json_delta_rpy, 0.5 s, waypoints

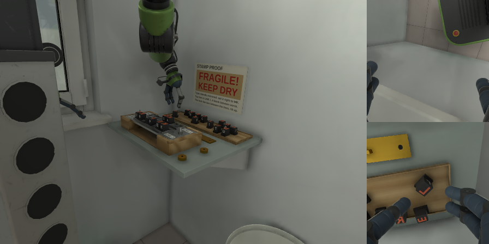R 581 -40 80, 19 1 -98, 45 89 9, 46, tips 0 -32 145, 12 31 147, -12 31 146. L 154 194 52, 32 -11 -94, -88 32 -34, 126, tips 0 75 145, 12 -74 147, -12 -74 147. Base. Camera -312 -472 309, 87 37 -31, 41 -91 4

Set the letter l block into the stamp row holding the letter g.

{"right": {"position": {"x": -17.9, "y": 6.3, "z": -0.8}, "rotation": {"roll": 17.2, "pitch": 3.7, "yaw": -48.0}, "thumb": {"thumb_x": 0.0, "thumb_y": 0.1, "thumb_z": -0.1}, "index": {"index_x": 0.0, "index_y": 0.2, "index_z": -0.1}, "middle": {"middle_x": 0.0, "middle_y": 0.1, "middle_z": -0.1}}, "left": {"position": {"x": -0.7, "y": -0.5, "z": 0.3}, "rotation": {"roll": 0.1, "pitch": -0.1, "yaw": 0.0}}, "base": {"forward": 0.0, "left": 0.1, "turn_left": 0.0}}
